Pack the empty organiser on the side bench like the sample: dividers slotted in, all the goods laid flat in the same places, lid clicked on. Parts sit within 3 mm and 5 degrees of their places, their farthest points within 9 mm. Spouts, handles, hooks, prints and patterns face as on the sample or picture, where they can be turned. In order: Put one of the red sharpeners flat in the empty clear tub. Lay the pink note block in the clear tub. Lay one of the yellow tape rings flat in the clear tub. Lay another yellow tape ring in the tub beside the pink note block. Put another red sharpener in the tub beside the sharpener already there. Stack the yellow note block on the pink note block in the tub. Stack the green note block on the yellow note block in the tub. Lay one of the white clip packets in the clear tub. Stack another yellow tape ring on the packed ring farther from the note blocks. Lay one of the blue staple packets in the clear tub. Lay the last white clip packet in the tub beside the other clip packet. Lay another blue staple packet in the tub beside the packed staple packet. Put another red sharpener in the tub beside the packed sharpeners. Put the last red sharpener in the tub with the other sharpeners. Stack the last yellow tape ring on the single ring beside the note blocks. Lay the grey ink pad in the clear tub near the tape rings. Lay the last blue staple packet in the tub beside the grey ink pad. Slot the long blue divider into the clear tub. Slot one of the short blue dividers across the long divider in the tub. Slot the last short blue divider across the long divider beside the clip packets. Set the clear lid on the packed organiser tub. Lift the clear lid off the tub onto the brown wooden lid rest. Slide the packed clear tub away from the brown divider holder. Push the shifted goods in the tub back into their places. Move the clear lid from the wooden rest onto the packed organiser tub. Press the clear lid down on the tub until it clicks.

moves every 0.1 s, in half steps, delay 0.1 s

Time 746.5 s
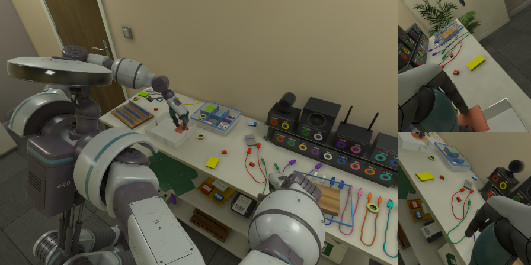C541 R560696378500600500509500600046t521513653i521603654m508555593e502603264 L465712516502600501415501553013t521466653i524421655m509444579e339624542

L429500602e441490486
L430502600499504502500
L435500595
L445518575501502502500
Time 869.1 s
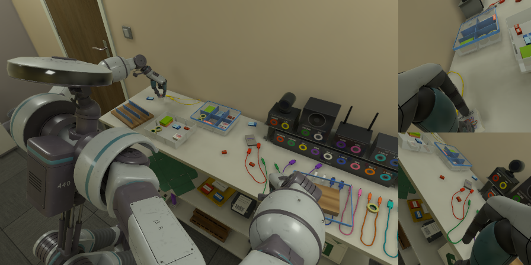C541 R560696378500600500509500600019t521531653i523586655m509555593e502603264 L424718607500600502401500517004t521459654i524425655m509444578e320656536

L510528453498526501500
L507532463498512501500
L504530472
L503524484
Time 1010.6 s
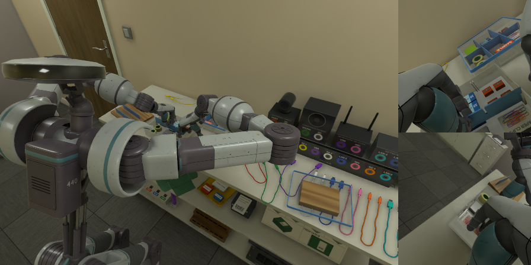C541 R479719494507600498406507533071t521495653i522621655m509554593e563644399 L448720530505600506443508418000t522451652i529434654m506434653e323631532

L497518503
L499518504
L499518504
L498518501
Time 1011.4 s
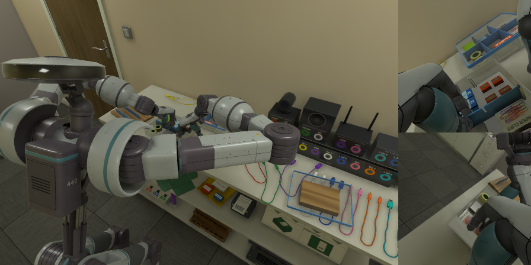C541 R478719494507600497406507533071t521495653i522621654m509554593e563644399 L447725530505600506443508418000t522451652i529434654m506434653e324633532

hold
Ri501498501
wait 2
L500504500
L500502500t501487496i500509497m500504499
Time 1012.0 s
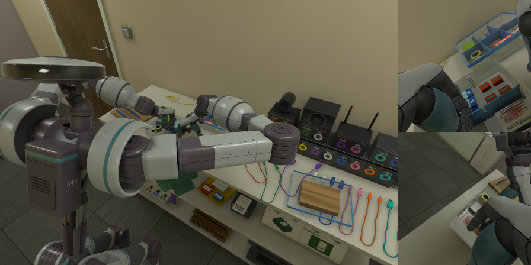C541 R478719494507600498406507533071t521495653i521620655m509554593e563644399 L448725530505600506443508418000t521451652i529434654m506434653e324634532

L499502502t500496499i500503499m500501500
Lt500501500i500499500m500500499
Ri501499500 Lm500499500
Lt500501500i500499500
Lm500499500
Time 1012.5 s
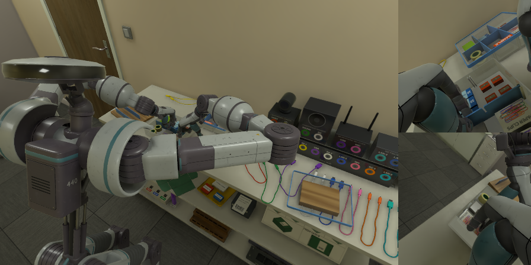C541 R478719494507600498406507533071t521495653i522620655m509554593e563644399 L447725530505600506443507418000t521453653i529432654m506432654e324634532

L500500500t500503500i500497500m500497500
Lt500504499i500495499m500496499
Lm500497500
Ri500499500 Lt500502500i500497500m500496500
Lt500502501i501498501m500497501
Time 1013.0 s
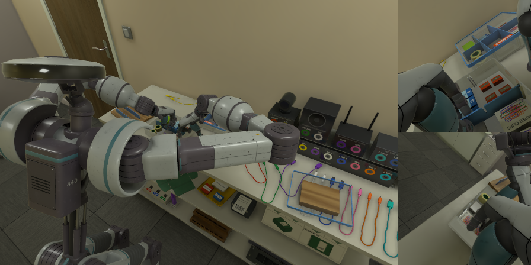C541 R478719494507600498406507533071t521495653i522621655m509554593e563644399 L447725530505600506443507418007t521456652i529428653m506429653e324634532

Li501498501
Lt500502501
hold
Lm500499500
hold
R502502501 L499488502
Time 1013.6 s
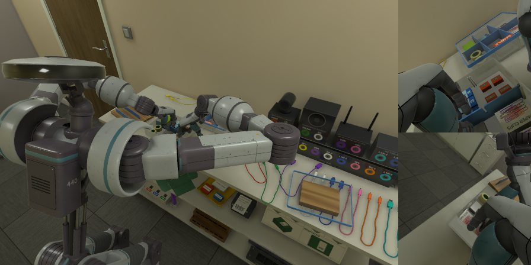C541 R478719494507600497406507533072t521495653i521621654m509554593e563644399 L447725530505600506443507418013t521459653i530425654m506426654e324634532

R500496500 L494472505
R500486500i500498501 L479458512e471466493
R500476500500500500500i500498501 L461454524500502500500e450460487
R498476499i500500501 L441462541500504500500e423468478
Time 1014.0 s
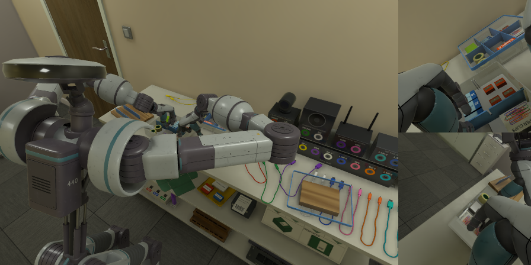C541 R479718494507600497406508533071t521495653i522620655m509554593e563643399 L446720531505600506443507418014t521460653i530425654m506425654e321630532

R498484499i500501500 L421478553498506501500e407478469
L407492564498506501500e397484462
L399498569499506502500e388492455
R500500500 L397502571499506502500e394496451
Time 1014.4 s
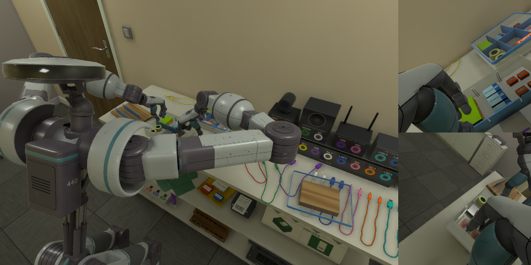C541 R478714494507600497406508533071t521495653i521620655m509554593e563642399 L430714542504600505440507420014t521460653i530425654m506425654e302625525

L395500570500506500500e401490447
L396500573500508500500e414492446
R501504498500500500500 L395504570498508501500e425494450
L396500573499506502500e435490453
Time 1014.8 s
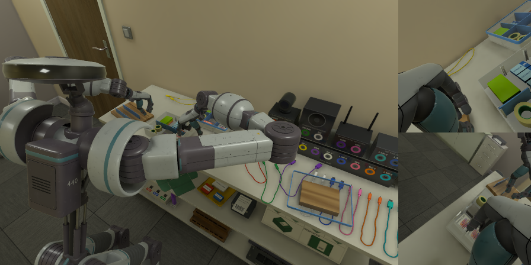C541 R478714493507600497406508533071t521495653i521620655m509554593e563642399 L407715557504600505436506423014t521460653i530425654m506425654e280624514

L397508569498506501500e442502457
L412492567500506500500e450508459
L423502552499504502500e458520466
L447502536
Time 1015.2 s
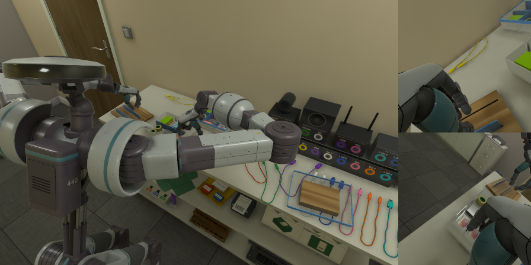C541 R479714494507600498406507533071t521495653i521620655m509554593e563642398 L385714572504600503432505427014t521460653i530425654m506425654e268623505

L468500524500502500500
R500500500 L486500510
hold
hold
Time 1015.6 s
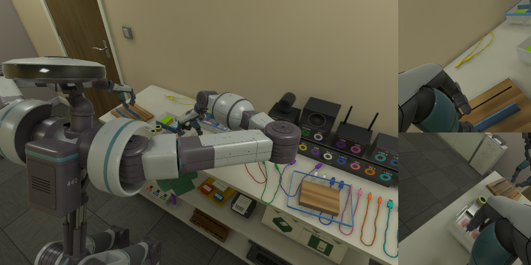C541 R478714494507600497406508533071t521495653i521620655m509554593e563642398 L377715578504600503431505428014t521460653i530425654m506425654e264626501

L501510498
L500522500
L500530500
L502532501
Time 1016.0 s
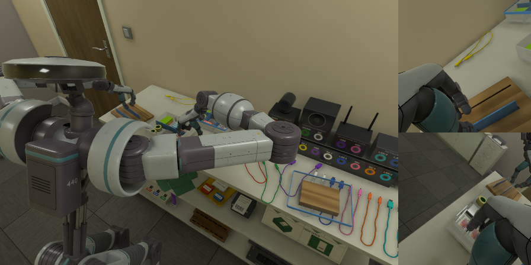C541 R478714494507600497406508533071t521495653i521620655m509554593e563642399 L377717577503600503431505428014t521460653i530425654m506425654e264626502

L501530498
L501524498
L500516500
L500510500502500501500
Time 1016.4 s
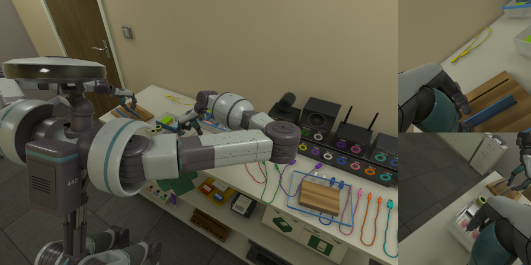C541 R478714494507600497406508533071t521495653i521620655m509554593e563642399 L377723577503600503431505428014t521460653i530425654m506425654e265629503

hold
hold
hold
Lt500496500i500502500m500503500
Lt500495500i500503500m500504500
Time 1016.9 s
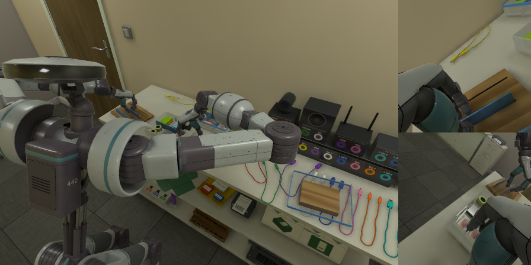C541 R478714494507600497406508533071t521495653i521620655m509554593e563642399 L377724577503600504431505428014t521460653i530425654m506425654e265629503

Lt500495500i500503500m500504500
Lt500495500i500504500m500504500
Lt500495500i500504500m500504500
Li500504500m500504500
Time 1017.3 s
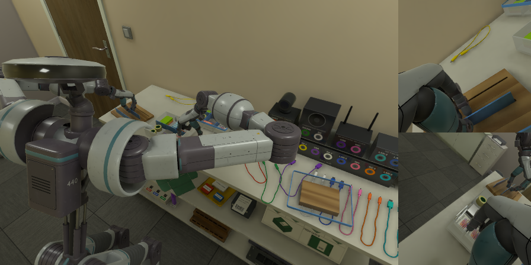C541 R478714494507600497406508533071t521495653i521620655m509554593e563642399 L377724577503600504431505428005t521454653i530429654m506429654e265629503

Lt500496500i500504500m500505500
Lt500500499i500504500m500499500
Lt501492498i500503499m500502499
Lt502484494i500507496m500504497
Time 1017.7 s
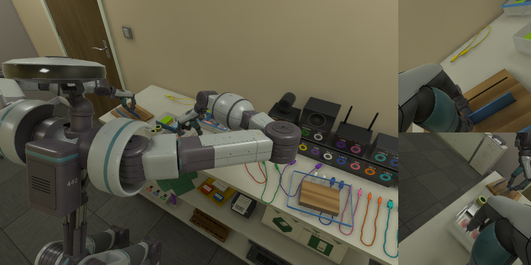C541 R478714494507600497406508533071t521495653i521620655m509554593e563642399 L377724577503600504431505428000t521452654i530433655m506432655e265629503

Lt503477492i499511495m500507497
Lt502479492i499512495
hold
hold
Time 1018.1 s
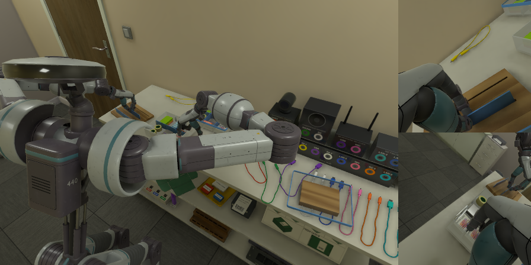C541 R478714494507600497406508533071t521495653i521620655m509554593e563642399 L377724577503600504431505428000t521449653i529433654m505432654e265629503

L499496502e505488504
L499488502e502486501
L500474500e494488494
L501462498e492490491
